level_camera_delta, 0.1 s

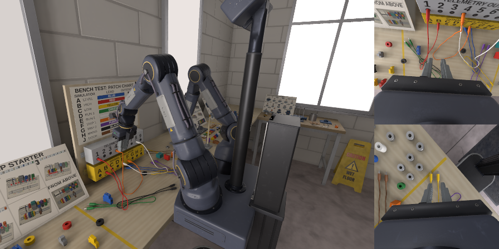R 63 544 1075, 30 95 12, 36 1 -93, 20. L -307 415 831, -23 96 13, 51 0 86, 21. Base. Camera 679, 1 32 95, 100 -4 0

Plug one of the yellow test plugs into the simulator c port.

R510534499500508498500 L500500500 B500500500
